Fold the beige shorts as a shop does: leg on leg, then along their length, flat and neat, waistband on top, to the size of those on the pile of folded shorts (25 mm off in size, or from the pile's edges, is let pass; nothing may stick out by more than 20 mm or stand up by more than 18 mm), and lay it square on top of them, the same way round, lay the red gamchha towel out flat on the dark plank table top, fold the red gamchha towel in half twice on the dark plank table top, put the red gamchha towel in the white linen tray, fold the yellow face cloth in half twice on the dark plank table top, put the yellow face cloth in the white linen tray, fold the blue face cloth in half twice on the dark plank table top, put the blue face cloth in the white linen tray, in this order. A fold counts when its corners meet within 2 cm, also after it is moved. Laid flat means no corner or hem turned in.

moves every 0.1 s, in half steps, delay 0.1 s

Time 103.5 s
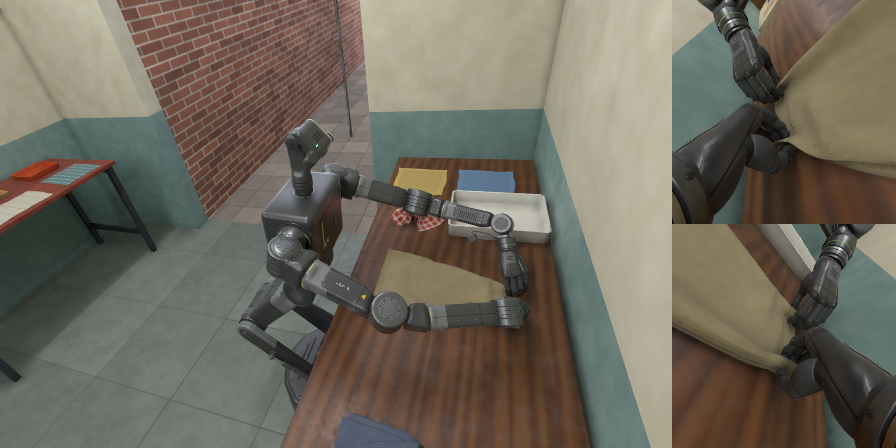C535 R603741433521598502543489589006t517545617i521565624m504567623r488568622l472570610e509688409 L615741467516598486517511598010t516458619i521434624m504432623r487431622l473429609e551691539

R498506501t500500501i500491498m500496500r500495500l500495500 L498504501t500499501i500508499r500505500l500504500
R498506501t500497502i500493499r500495500l500495500 L498506501t499503502m500503500r500504500l500504500
R499506503t500495503i500494500m500497500r500496500l500496500 L498508501t499503502i500506499m500503500r500504500l500504500
Ri500495500r500497500 L497508499t500503502i500504500m500501501
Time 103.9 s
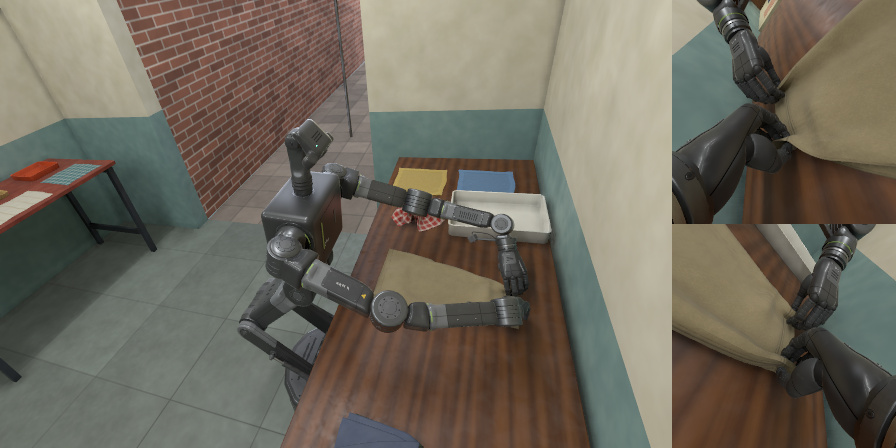C535 R603741433521598502543489589006t516542620i521562624m504564624r488562622l472564610e509688409 L615741466516598486517511598006t516458620i521437624m504437623r488437622l472435610e550690538

R499508503r500498500l500498500 L497506499t500501501m500501501r500502500l500502500
Rt500502500i500496499m500498500r500498500l500498500 L497506499t500497499i500505499m500502500r500502500l500502500
R501508502t500503499i500495499m500498500 L497508499r500502500l500503500
Rt500507498i500494499m500497500r500498500 L497506499t500494498i500505499m500503499r500502500
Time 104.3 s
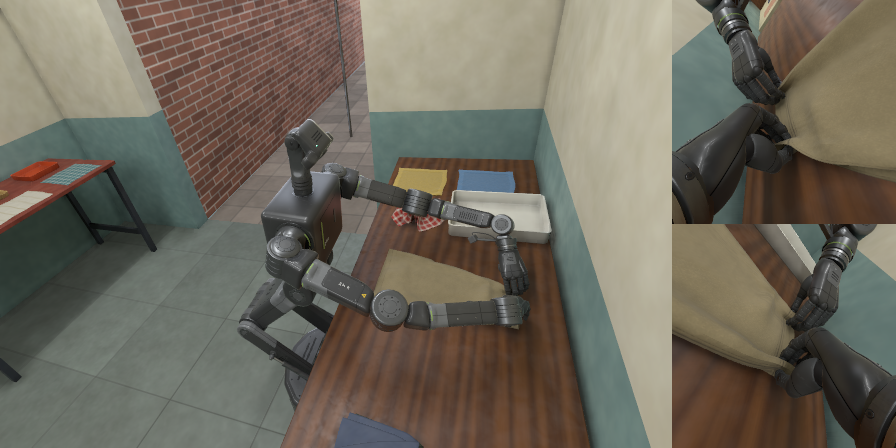C535 R603741434521598502543489589007t516539621i521560624m504562624r488559622l472561610e509688410 L615741465516598486517511598006t516460621i521440624m504439624r488440622l472438610e550690537

R499506503t501514495i500490497m500495499l500499500 L497506499t501488496i500508498m500504499
R499506503t502518492i500489496m500494498l500498500 L497506499t502484494i499510497m501505499
R499508503t502520491i499487495m500493498r500498500 L497508497t503480491i499513496m501506498r500501500l500501500
R499506504t502522490i499486495 L497506497t503478489i499514495m500507497r500502500
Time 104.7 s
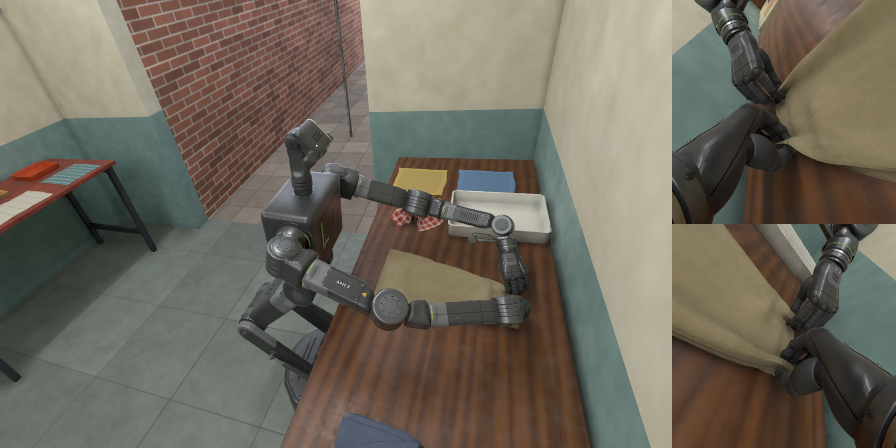C535 R604741434521598502543489589004t517541621i521558624m504560624r488558622l472559610e510688411 L615741465516598486517511598002t516459621i521441624m504440624r488442622l472440609e550690536

R499506504t502523489i499484494m501493497r500498500l500499500 L497506497t503476488i500515494m500508497r500502500l500502500
R499506504t503525488i499483494m501492497r500498500l500498500 L497506497r500502500
R499508504 L497506497
R499506504i500482493m500492497r500498500l500498500 Lt503475487i499515494m501508497r500501500l500501500
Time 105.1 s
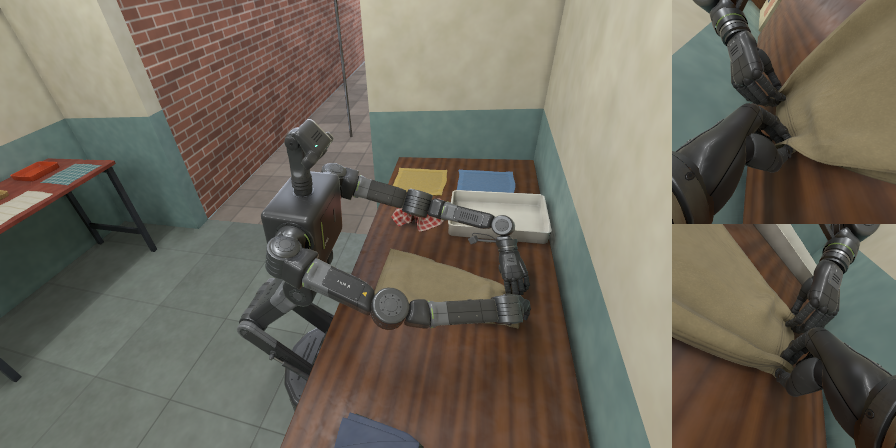C535 R604741435521598502543489589003t516541622i520559625m504559624r488555622l472558610e510687411 L615741464516598486517511598002t516459622i522442624m504441624r488444622l472442609e550690535

Rt503526487m500491497 Lr500501500
Ri500481493l500498500 L496506499l500501500
Rr500499500 Lm500509496
Rt503527486m500491496r500498500 Lt503474487i498516494
Rt503528486i499481492m500490496l501499500
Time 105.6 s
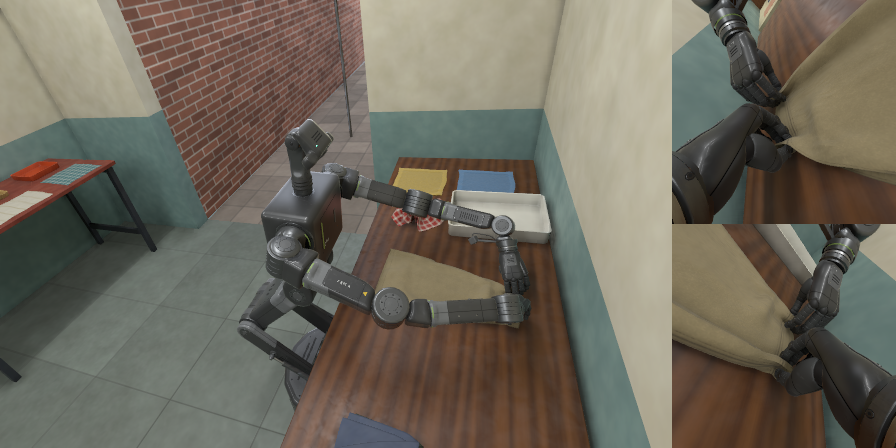C535 R604741435521598502543489589002t517540622i521558625m504558625r487553622l472555610e510687411 L615741464516598487517511598002t516459622i522443624m504441624r488445622l472443609e550690535

Lr500501500l500501500
Lm500510497
Rt503529486i499480492r500499500l500499499
Lt503473486r500501500
R496508501 Li498517493l500501500
Rt502530485m501489495r500498499l500499500
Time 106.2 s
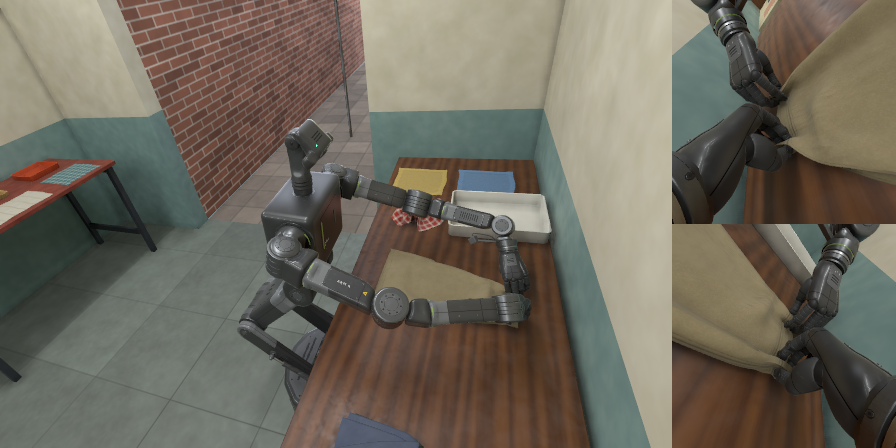C535 R604740435521598502544489589002t518540623i526556625m503558625r487552622l473553609e510687412 L615741464516598486517511598001t516459622i521443624m504442625r488446622l472444609e550690535

hold
Lt504472486r500501500
hold
R494504500 L498500501m501510495
R492498501 L496494499
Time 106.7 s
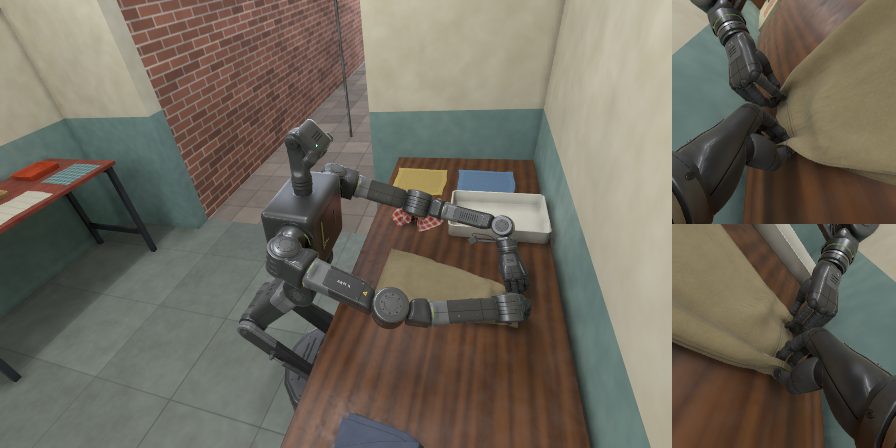C535 R604740436521598502544489589002t518540623i527555625m503558626r487550621l473552609e510687412 L614741464516598487517511598001t515459622i518443624m503442625r488448622l472445609e550690535

R490488503t502531484 L494482500i502518493l501501500
R489476504l500499500 L490470501
R487466504t503529485 L486462502t504472486
R485462505t502522491i493487495m501492497 L485462505m501509496r500501500
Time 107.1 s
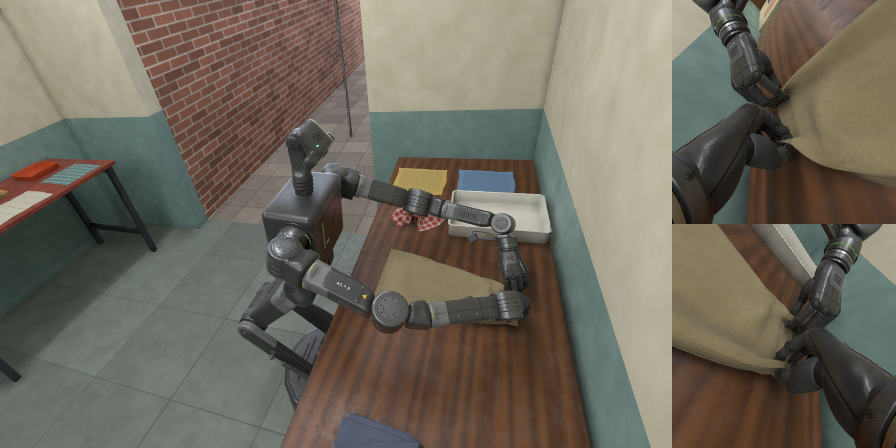C535 R603738436520598502543490589000t516541623i527554625m503557625r487550621l473552609e509687409 L614737464516598487517510598000t517457622i524443625m504444624r488448622l473446609e551690538

R485464505t501514495i493492497m501494498 L483464506
R483466506t502513496 L483466506l500501500
R483466506t503514495i497489496r500499500 L481468506
R481468506t503514495 L481468506
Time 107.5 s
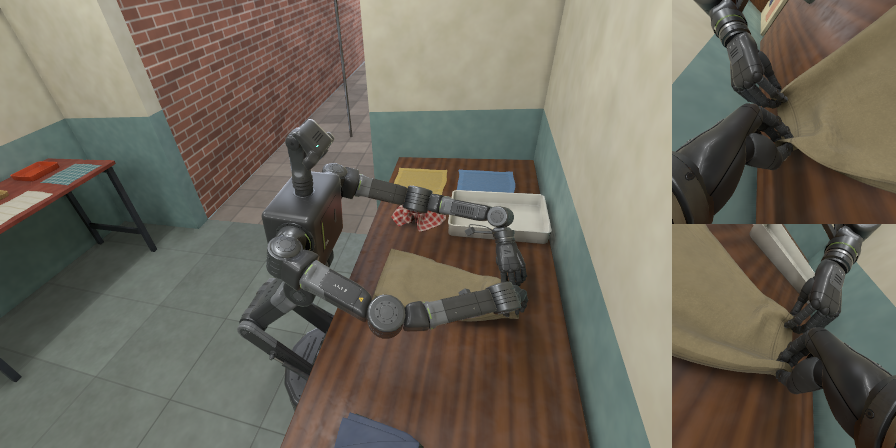C535 R600731437520598501543490589001t513540623i522556626m503557626r487550621l473552609e507686404 L611731465516598487517510598000t517457622i524443625m504444624r488449622l473447609e551690543

R481472506m501494497 L481472506i495519492
R485478505 L485478505
R490486503 L489488506t503473486
L494492502
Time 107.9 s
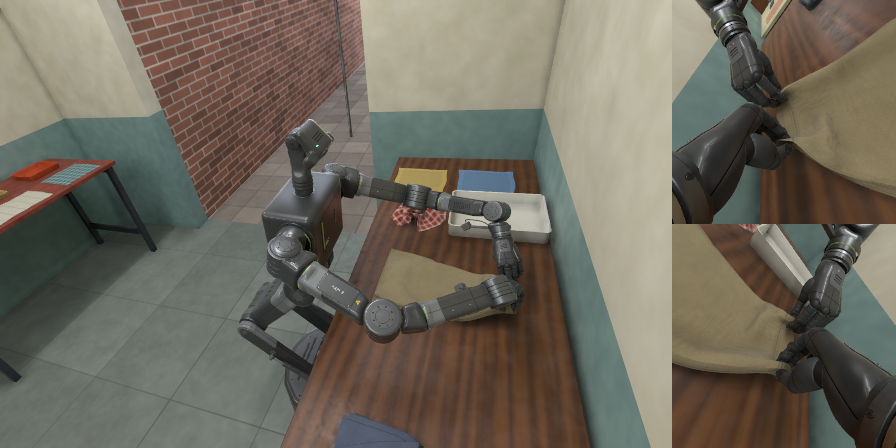C535 R597727438520598501543490589001t513540623i522556626m503557626r487549621l473552609e504685400 L608726466516598487517510598000t515456622i518442625m504445624r488449622l473447609e552690547

Lm501508497
Lr500501500
L498498501i502521491m501509496
R494494502 L494496502
R489486504 L489488504t504473485l500501500
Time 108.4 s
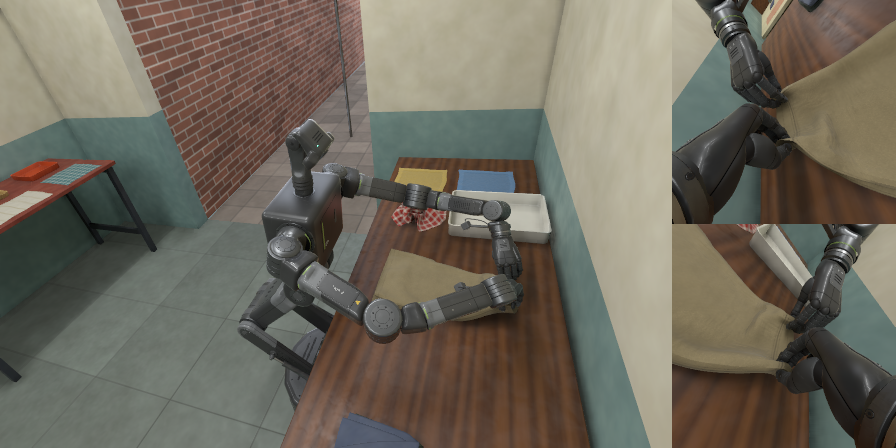C535 R597726438520598502543490589001t513540623i522556626m503557626r487549621l473552609e504685400 L608726466516598487517510598000t516456622i521441626m503445625r488449622l473447609e552690548

R479478507 L480480509i493519492r500501500
R472470511 L470474512
R467470515e483488474 L464472514
R464476514 L464478514t503474486m501508497
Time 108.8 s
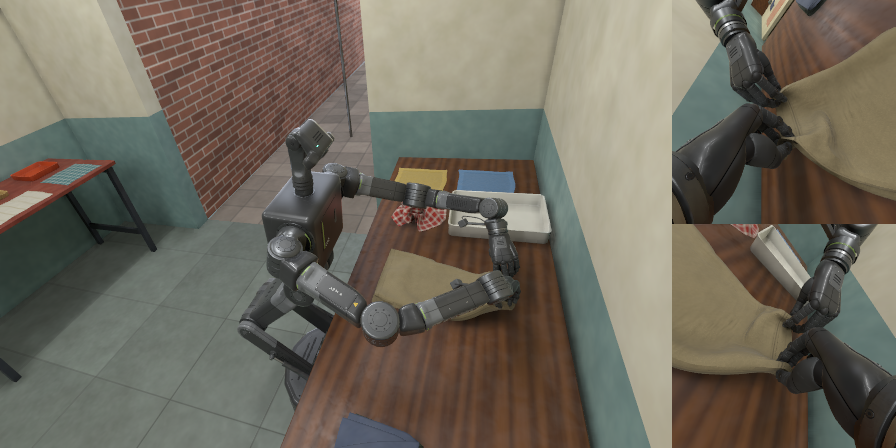C535 R594723439521598501543490589001t513540624i522556626m503557626r487549621l473552609e502684397 L605723467516598487517510598000t516455622i526444625m503446624r488450622l473448609e552691552

R464484514499500498500 L466484513499500498500
R466490513498500494500 L468490512498500494500e497504535
R468492512495500491500 L468490512499500490500t503473486i494519492m501509496l500501500
R468492511494500487500 L468492512498500486500
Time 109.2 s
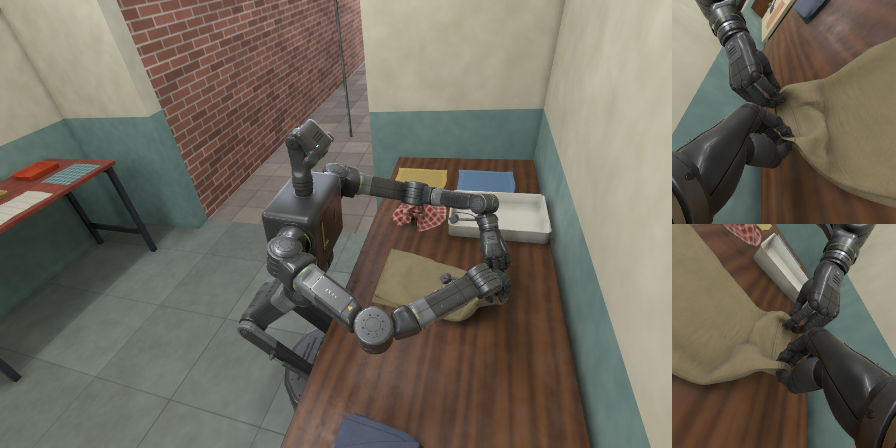C535 R588720441522597501543489590001t513540624i522556626m503557626r487549621l473552609e498683391 L598720469518597487517510598000t516455622i526444626m503446625r488450622l473448609e551692559

R466494513493500484500 L468494511496502482500t503473485r500501500
R468496511491500480500 L470498510495502478500
R472496511491500478500 L473496509494500477500
R477498507492500482500 L477498507496500480500
